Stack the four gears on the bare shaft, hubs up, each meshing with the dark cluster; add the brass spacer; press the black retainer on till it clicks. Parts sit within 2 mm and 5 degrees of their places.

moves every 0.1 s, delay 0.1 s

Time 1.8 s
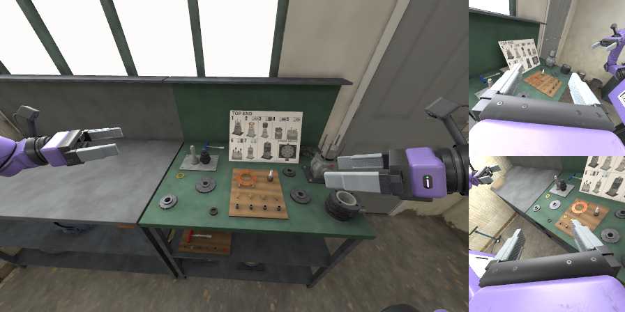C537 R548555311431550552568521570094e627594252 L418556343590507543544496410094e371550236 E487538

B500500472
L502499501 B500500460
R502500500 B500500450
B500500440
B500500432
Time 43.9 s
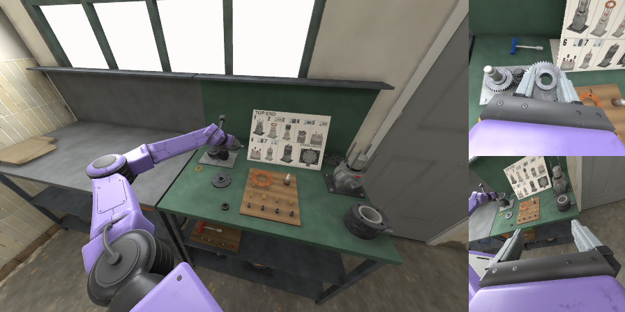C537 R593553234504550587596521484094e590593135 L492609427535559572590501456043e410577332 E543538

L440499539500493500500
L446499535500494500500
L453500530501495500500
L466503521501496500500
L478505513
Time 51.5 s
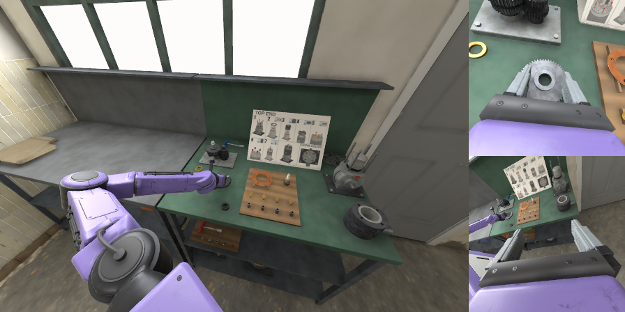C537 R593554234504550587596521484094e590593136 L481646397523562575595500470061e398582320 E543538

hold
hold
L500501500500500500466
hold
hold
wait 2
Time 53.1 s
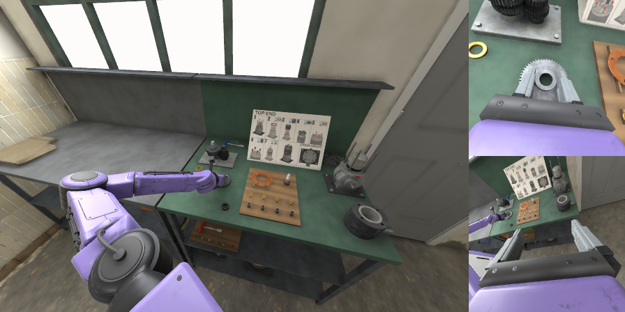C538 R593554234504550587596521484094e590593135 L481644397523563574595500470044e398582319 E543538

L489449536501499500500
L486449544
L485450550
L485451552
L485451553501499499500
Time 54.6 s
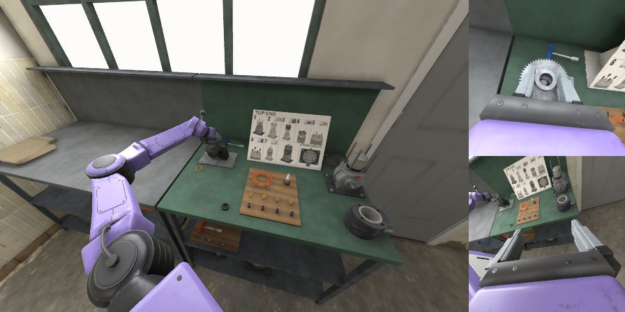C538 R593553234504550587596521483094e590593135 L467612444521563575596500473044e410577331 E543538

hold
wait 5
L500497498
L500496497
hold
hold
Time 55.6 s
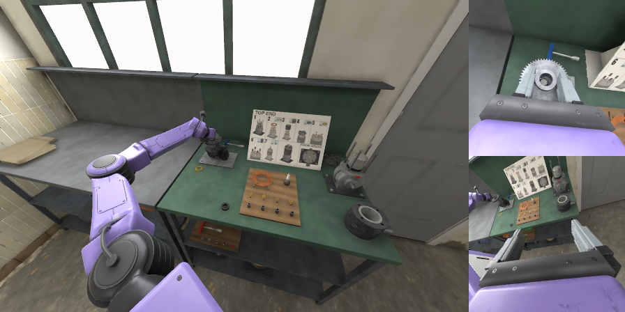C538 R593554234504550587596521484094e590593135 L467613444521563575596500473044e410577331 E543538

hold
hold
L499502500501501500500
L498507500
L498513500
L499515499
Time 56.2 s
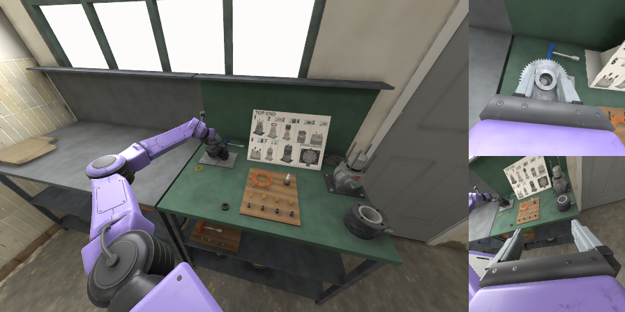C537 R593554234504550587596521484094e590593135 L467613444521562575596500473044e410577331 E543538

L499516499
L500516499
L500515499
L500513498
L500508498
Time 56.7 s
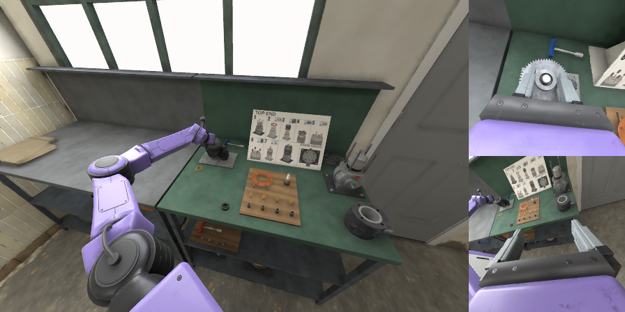C537 R593554234504550587596521484094e590593135 L466621444522562575596500473044e410578332 E543538

L500504498
hold
hold
hold
L500499499500500500510
L500499499500500500508
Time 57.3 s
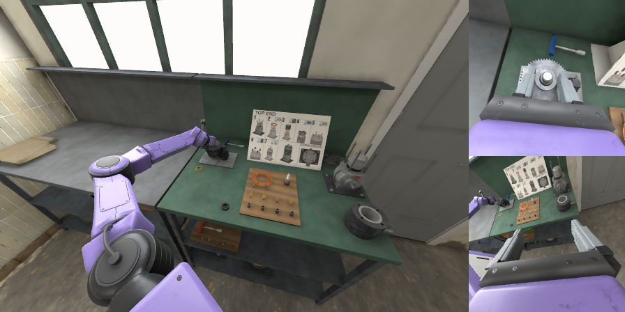C537 R593554234504550587596521484094e590593135 L466623444521562575596500473044e410578332 E543538

L500500499
hold
L499498497
L497492490
L492486479500499500500
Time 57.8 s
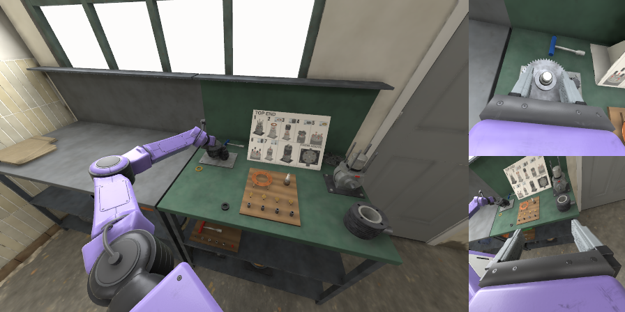C537 R593554234504550587596521484094e590593135 L466623444521562575596500473052e410578332 E543538

L485483467
L477493460501496500504
L469511459501494500500e466505464
L464530461501491500503e471505464
L462541464501490500500
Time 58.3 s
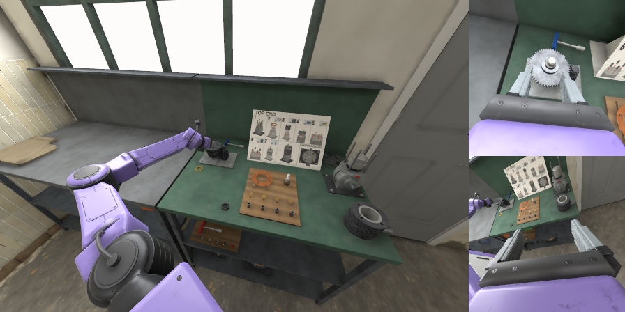C537 R593554234504550587596521484094e590593136 L460620433519561577597500476056e401580323 E543538

L466544470501491500500
L472542476501493500500
L481537484
L490529490
L496521496
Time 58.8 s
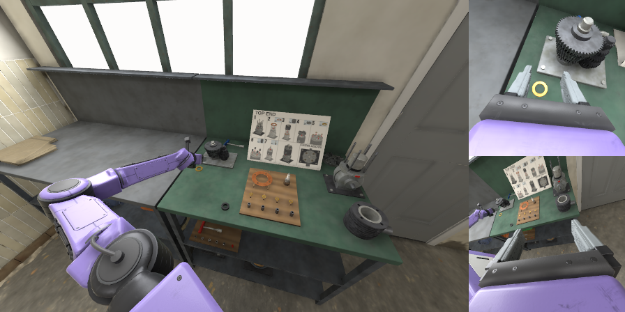C537 R593554234504550587596521484094e590593136 L448635421510560579599500487059e393582313 E543538

L499512499
L500506500
hold
hold
hold
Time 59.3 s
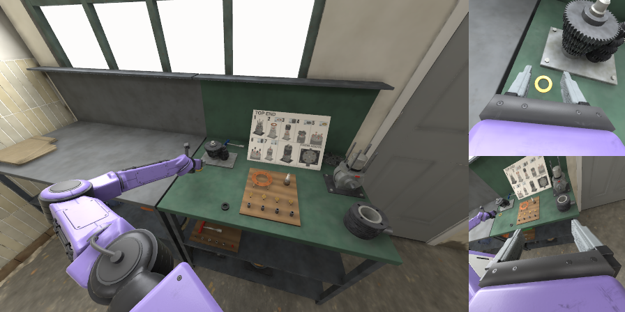C537 R593554234504550587596521484094e590593135 L447641420510560579599501487059e393583312 E543538

hold
hold
hold
L500501501
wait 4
L500508500500500499500
L500517500
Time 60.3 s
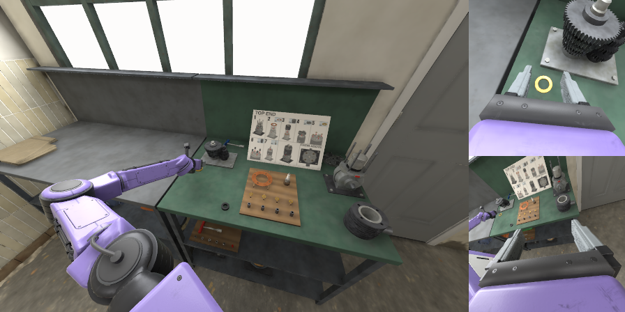C537 R593554234504550587596521484094e590593136 L447641420510560579599501487059e393583313 E543538

L500523500
L500522500
L501516500
hold
L500504500
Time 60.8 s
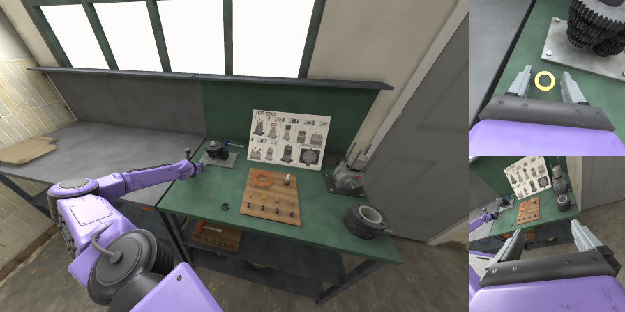C537 R593554234504550587596521484094e590593135 L447649420511560579599500487059e395583315 E543538

hold
hold
L500503500499500500466
hold
hold
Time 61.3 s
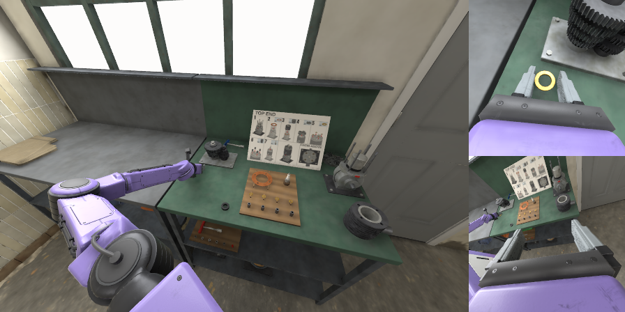C537 R593554234504550587596521484094e590593136 L447649421510560579599500487041e395583315 E543538

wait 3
L500494500
L501484501
L504467505
L508453510
L514443515500501500500
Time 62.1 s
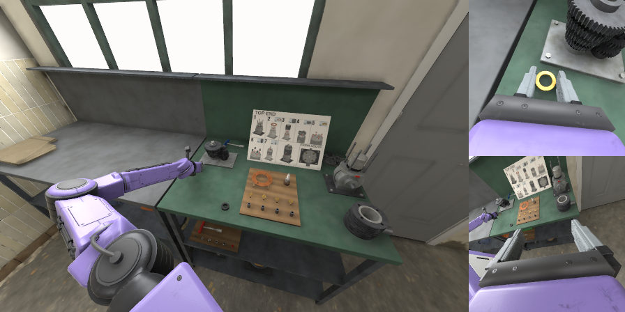C537 R593554234504550587596521484094e590593135 L447645421510561579599500487041e394583314 E543538

L518440520500502500500
L521440525500503500500
L523443528500503500500
L528450532500504500500
L532460536501504500500
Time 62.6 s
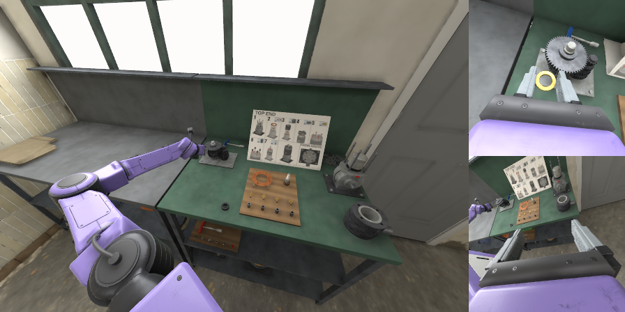C537 R593554234504550587596521484094e590593135 L453623429512561578599500485041e397581318 E543538

L532475537501504500500
L529490534501504500500
L521501525
L514507516
L507507508
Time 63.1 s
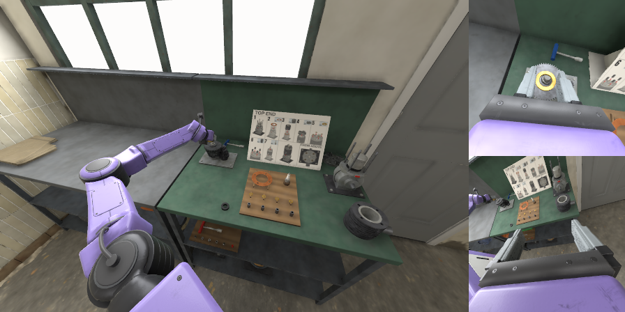C537 R593554234504550587596521483094e590593135 L465613442517561578598500479041e408578330 E543538

L503505503
L500503501
hold
hold
hold
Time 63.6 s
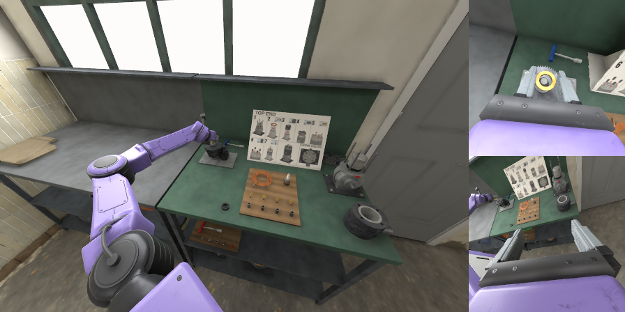C537 R593554234504550587596521484094e590593135 L467615444517560578598500479041e410578332 E543538

hold
L499504501499500500500
L499508502
L499513502
L499515502
L500514501
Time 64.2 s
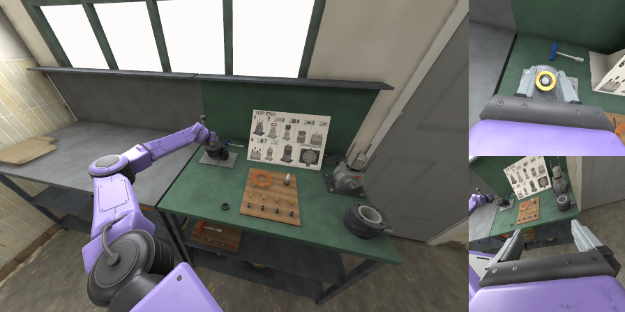C537 R593554234504550587596521484094e590593135 L466618445517561577598500479041e411578332 E543538

L500512500
L500509500
hold
hold
L500503500
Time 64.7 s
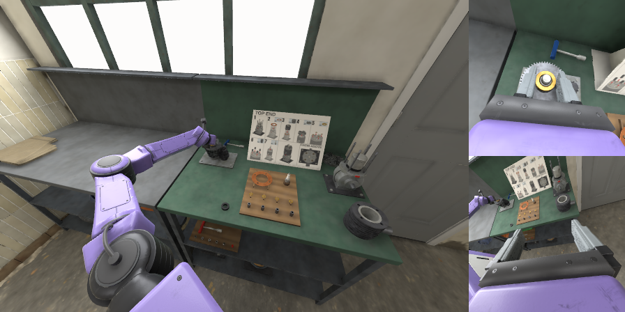C537 R593554234504550587596521484094e590593136 L466621445517560578598500479041e411578333 E543538

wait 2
L500503500499500500510
L500503500499500500509
L499500499
L498494493
L497487484
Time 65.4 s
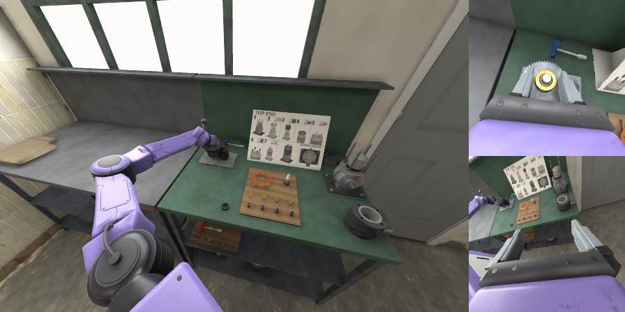C537 R593554234504550587596521484094e590593135 L466622445517561577598500479050e411578333 E543538

L497481470500502500500
L498480458500504500500
L504486451500510500500
L510496447500516501500e470506468
L515505445499522501500e473503468
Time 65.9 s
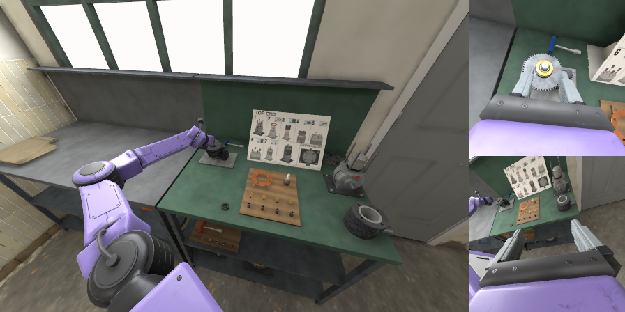C537 R593554234504550587596521484094e590593135 L465616434520561577597500475050e403580325 E543538

L518511443499524501500e476502468
L519513442499525501500
L520514441499525501503
L520514440498525501500
L520514440498526500500
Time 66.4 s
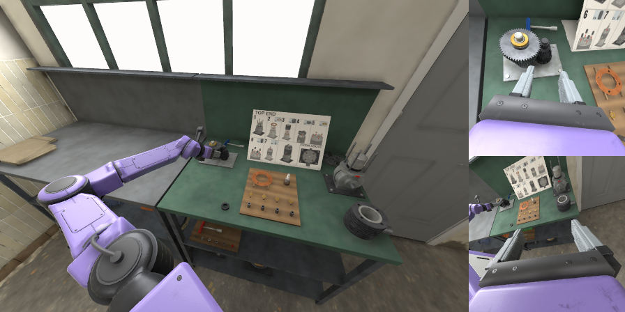C537 R593553234504550587596521484094e590593136 L472619412540562567585501448051e393581313 E543538

L520514439498526500500
L520515439499526500500
L519515439499525501500
L519515439499525501500
L519514439498525501500
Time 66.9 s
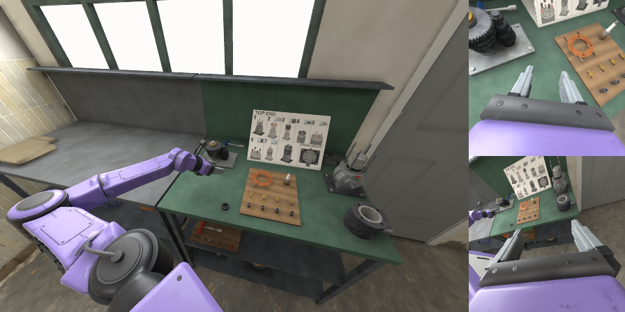C537 R593553234504550587596521484094e590593136 L480625388560563549563501422053e388582302 E543538

L518515439498525500500
L517514442498525500500
L516515445499524500500e497500489
L513517454499520500500
L510519464499515500500
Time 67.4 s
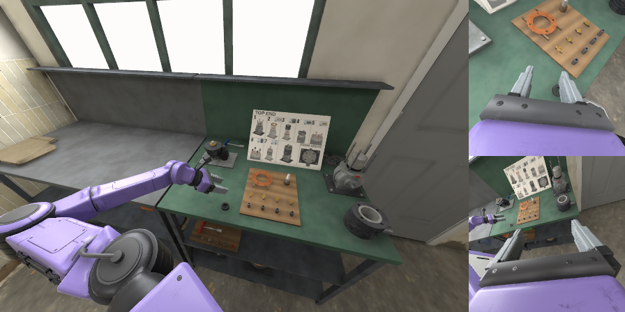C537 R593553234504550587596521484094e590593136 L486631365571565527535500406053e386584295 E543538

L506520478
L503519489
L501514496
L500509499
hold
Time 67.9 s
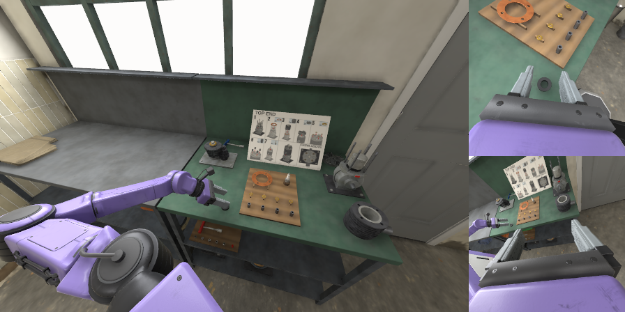C537 R593554234504550587596521484094e590593136 L489638356574565517522500402053e386584294 E543538

hold
hold
L500506500500500501500
L500513499
L500519499
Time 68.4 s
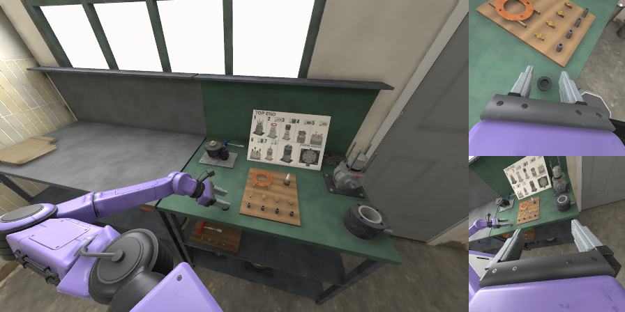C537 R593554234504550587596521484094e590593136 L489640356574565517522500402053e386584294 E543538

L500521499
L500518500
L500515500
L500510500
hold
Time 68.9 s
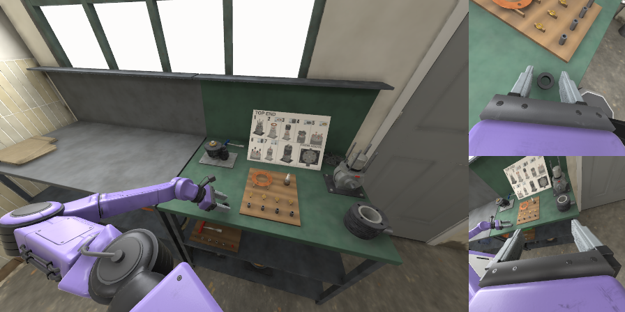C537 R593554234504550587596521484094e590593136 L489647356574565516522500402053e386584296 E543538

hold
L500501500
L500501500500500500460
L500500500500500500460
L500500500500500500460
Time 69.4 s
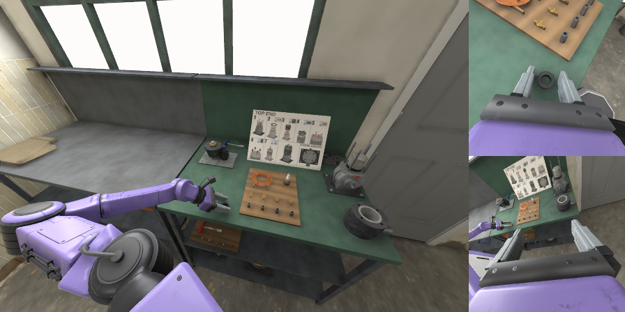C537 R593554234504550587596521484094e590593136 L489648356574565517522500402035e386585297 E543538

L500500500500500500490
L500500500500500500490
L500500500500500500490
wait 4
L500489500
L499479504500499500500
L495470519500495500500
L491468538500490500500
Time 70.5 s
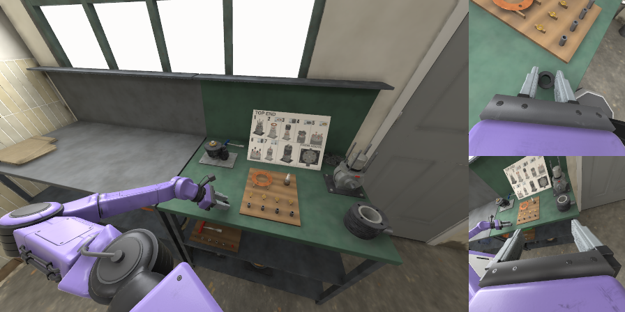C537 R593554234504550587596521484094e590593135 L489644356574566517523500403034e386585296 E543538

L487469556500484500500e504496513
L485472568500481500500e506495520
L484474573501479500500e509494525
L483474575501479500500
L482474575501478500500
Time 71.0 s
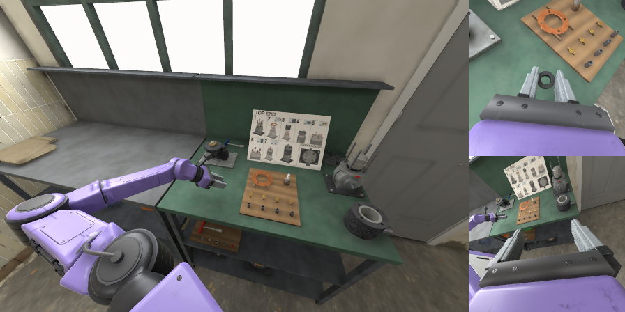C537 R593553234504550587596521484094e590593135 L484633379568566532543500410034e388583301 E543538

L481474576501478500500
L481475576501478500500
L481475576501478500500
L481475575501478500500
L481475574501478500500
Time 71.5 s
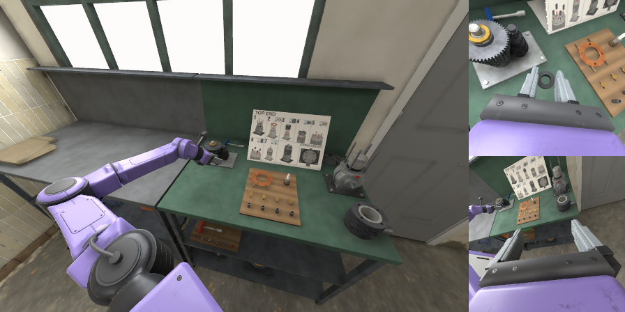C537 R593553234504550587596521484094e590593136 L477623408556566550566500425034e394582313 E543538

L481475574501478500500
L481476572501479500500
L482479565501480501500
L485484554501482501500
L489491539501487501500
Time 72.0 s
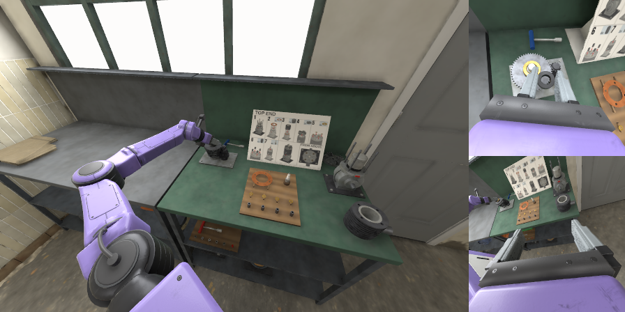C537 R593553234504550587596521483094e590593135 L469614436541566564584500446034e404579327 E543538

L493498525
L496503514
L498504506500499500500
hold
hold
